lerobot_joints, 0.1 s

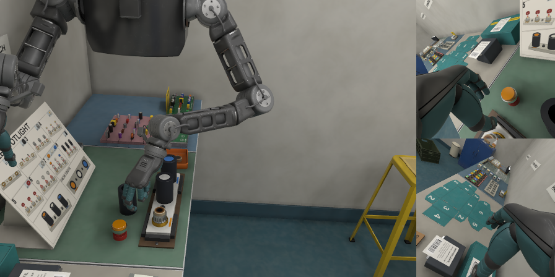R joints 45 12 -24 85 14 -88 22, 679 -162 1163, 0 0 -100, 100 0 0, 96, tips 15 -12 123, 21 106 124, 4 106 125, -13 107 122. L joints 17 34 -51 111 17 -61 30, 453 75 943, 0 -1 -100, -89 46 -1, 45, tips 15 -18 124, 23 -78 125, 7 -77 125, -10 -40 65. Torso joints 529. Base. Camera 1300 267 1626, -88 0 -48, -3 100 5
{"right_j1.pos": 45.2, "right_j2.pos": 11.9, "right_j3.pos": -24.1, "right_j4.pos": 84.8, "right_j5.pos": 14.3, "right_j6.pos": -87.6, "right_j7.pos": 22.3, "right_grip.pos": 100, "right_thumb_x.pos": 14.9, "right_thumb_y.pos": -12.0, "right_thumb_z.pos": 123.1, "right_index_x.pos": 21.1, "right_index_y.pos": 105.6, "right_index_z.pos": 124.2, "right_middle_x.pos": 3.9, "right_middle_y.pos": 106.3, "right_middle_z.pos": 125.3, "right_ring_x.pos": -12.6, "right_ring_y.pos": 106.7, "right_ring_z.pos": 121.6, "left_j1.pos": 17.3, "left_j2.pos": 33.9, "left_j3.pos": -50.9, "left_j4.pos": 110.7, "left_j5.pos": 17.3, "left_j6.pos": -60.5, "left_j7.pos": 29.7, "left_grip.pos": 47, "left_thumb_x.pos": 15.2, "left_thumb_y.pos": -17.8, "left_thumb_z.pos": 124.3, "left_index_x.pos": 23.5, "left_index_y.pos": -78.3, "left_index_z.pos": 125.3, "left_middle_x.pos": 6.6, "left_middle_y.pos": -77.0, "left_middle_z.pos": 125.1, "left_ring_x.pos": -9.9, "left_ring_y.pos": -40.3, "left_ring_z.pos": 65.3, "t1.pos": 529.1, "forward.pos": 0.0, "left.pos": 0.0, "turn_left.pos": 0.0}

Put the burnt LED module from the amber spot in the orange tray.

{"right_j1.pos": 45.2, "right_j2.pos": 12.0, "right_j3.pos": -24.1, "right_j4.pos": 84.8, "right_j5.pos": 14.2, "right_j6.pos": -87.6, "right_j7.pos": 22.3, "right_grip.pos": 100, "right_thumb_x.pos": 14.9, "right_thumb_y.pos": -12.0, "right_thumb_z.pos": 123.1, "right_index_x.pos": 21.1, "right_index_y.pos": 105.6, "right_index_z.pos": 124.2, "right_middle_x.pos": 3.9, "right_middle_y.pos": 106.3, "right_middle_z.pos": 125.3, "right_ring_x.pos": -12.6, "right_ring_y.pos": 106.7, "right_ring_z.pos": 121.6, "left_j1.pos": 16.2, "left_j2.pos": 42.7, "left_j3.pos": -49.6, "left_j4.pos": 114.4, "left_j5.pos": 26.1, "left_j6.pos": -55.5, "left_j7.pos": 23.3, "left_grip.pos": 45, "left_thumb_x.pos": 15.2, "left_thumb_y.pos": -16.8, "left_thumb_z.pos": 124.3, "left_index_x.pos": 23.5, "left_index_y.pos": -77.3, "left_index_z.pos": 125.3, "left_middle_x.pos": 6.6, "left_middle_y.pos": -78.0, "left_middle_z.pos": 125.1, "left_ring_x.pos": -9.9, "left_ring_y.pos": -40.3, "left_ring_z.pos": 66.3, "t1.pos": 529.1, "forward.pos": 0.0, "left.pos": 0.0, "turn_left.pos": 0.0}
